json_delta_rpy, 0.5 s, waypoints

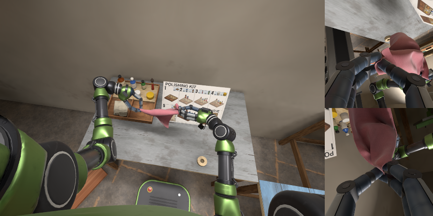R 505 -25 329, 28 94 -18, -91 32 26, 0, tips 0 -1 144, 12 5 147, -12 4 147. L 506 205 270, -36 -67 -65, 64 -69 35, 0, tips 0 6 144, 12 -4 147, -12 -3 147. Base. Camera 101 12 977, 52 8 -85, 16 -99 0

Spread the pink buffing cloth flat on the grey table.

{"right": {"position": {"x": -0.8, "y": -0.6, "z": 26.2}, "rotation": {"roll": -8.6, "pitch": -12.9, "yaw": -1.1}, "thumb": {"thumb_x": 0.0, "thumb_y": 31.0, "thumb_z": -23.3}, "index": {"index_x": 0.0, "index_y": -26.4, "index_z": -15.9}, "middle": {"middle_x": 0.0, "middle_y": -27.7, "middle_z": -16.6}}, "left": {"position": {"x": -6.7, "y": -36.5, "z": -30.1}, "rotation": {"roll": -7.0, "pitch": 10.6, "yaw": 10.3}, "grip": 0.36, "thumb": {"thumb_x": 0.0, "thumb_y": 26.0, "thumb_z": 1.1}, "index": {"index_x": 0.0, "index_y": -27.1, "index_z": -0.4}, "middle": {"middle_x": 0.0, "middle_y": -27.1, "middle_z": -0.6}}, "base": {"forward": -0.1, "left": -0.2, "turn_left": 0.0}}
